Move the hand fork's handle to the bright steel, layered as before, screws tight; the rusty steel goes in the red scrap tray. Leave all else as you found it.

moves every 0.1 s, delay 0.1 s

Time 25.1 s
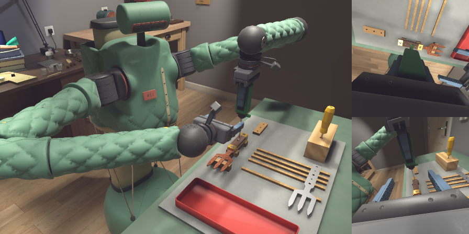C529 R542607438559517579580500440090e385592373 L558602459500600500440500420042e632559561

L482498479e491495471
L484499480e491497472
L488500487
L494502494
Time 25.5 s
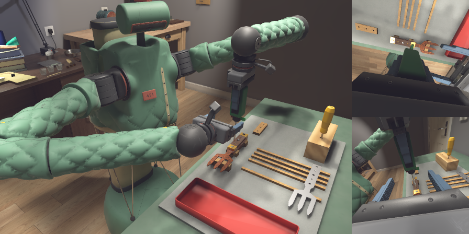C529 R542607438559517579580500440090e385592373 L552602452500600501440501420042e629557553

L498502499
L499501501
L499500501
hold
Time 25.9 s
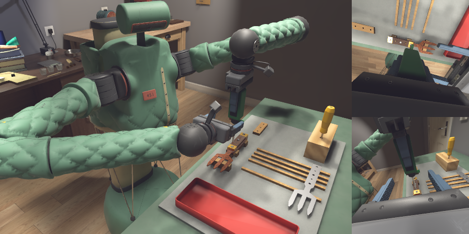C529 R542607438559517579580500440090e386592373 L551604450500600500440500420042e628557550

hold
hold
hold
L500503502
L500508501
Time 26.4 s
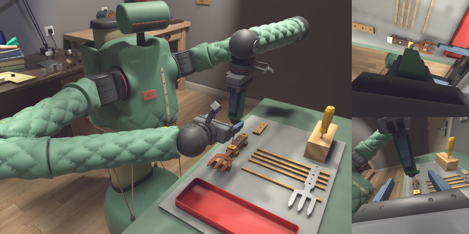C529 R542607438559517579580500440090e386592373 L551604450500600500440500420042e628557550

L500510501
L500507501
L500506502
hold
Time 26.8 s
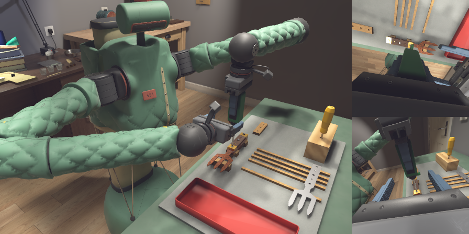C529 R542607438559517579580500440090e386592373 L551606450500600500440500420042e628559549

hold
L501506501
hold
hold
